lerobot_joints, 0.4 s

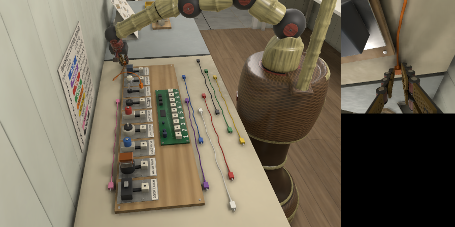R joints 4 61 31 27 -40 61 101, 850 -217 29, 5 -57 -82, 100 8 1, 16. Torso joints 272. Base. Camera 344 1217 807, 13 -78 -62, -99 -15 -1
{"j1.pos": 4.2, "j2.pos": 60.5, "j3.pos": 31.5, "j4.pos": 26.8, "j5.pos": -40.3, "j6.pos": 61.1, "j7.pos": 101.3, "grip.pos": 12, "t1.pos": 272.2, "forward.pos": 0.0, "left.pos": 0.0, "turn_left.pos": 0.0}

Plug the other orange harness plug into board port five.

{"j1.pos": 4.3, "j2.pos": 60.1, "j3.pos": 31.2, "j4.pos": 27.1, "j5.pos": -39.6, "j6.pos": 61.7, "j7.pos": 100.3, "grip.pos": 0, "t1.pos": 272.2, "forward.pos": -0.1, "left.pos": 0.0, "turn_left.pos": 0.0}
